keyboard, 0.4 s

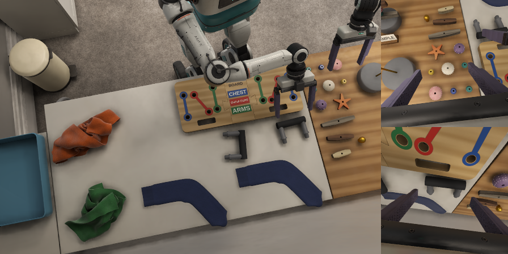R 424 1193 275, 17 74 -65, 97 -2 23, 128. L 615 1122 449, 10 84 -53, -98 -1 -20, 114. Base. Camera 1282, 0 99 17, 100 0 0

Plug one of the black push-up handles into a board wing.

R> d2 f18 s3 j1
